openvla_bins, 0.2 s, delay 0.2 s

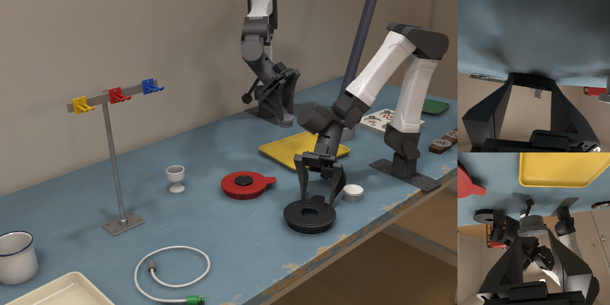R 156 -106 1434, 62 78 -12, 61 -37 70, 49. L 220 119 1291, -31 87 -38, 90 15 -40, 68. Camera 1489, -5 -90 -43

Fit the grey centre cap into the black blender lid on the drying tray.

128 128 128 128 128 128 131 128 128 128 128 128 128 90
